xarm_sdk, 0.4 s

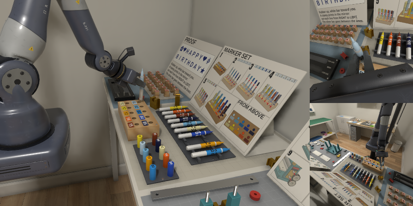R 455 211 132, 73 38 -57, 46 -89 0, 14. Base. Camera 247 -653 441, 27 87 -41, 96 -29 2
arm.set_servo_cartesian([455.2, 210.7, 132.2, 179.7, -55.5, 27.9])
arm.set_gripper_position(106)
base.move(0.0, 0.0, 0.0)

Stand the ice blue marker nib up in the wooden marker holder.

arm.set_servo_cartesian([445.8, 219.1, 129.9, 179.8, -59.3, 30.0])
arm.set_gripper_position(0)
base.move(0.0, -0.1, 0.0)
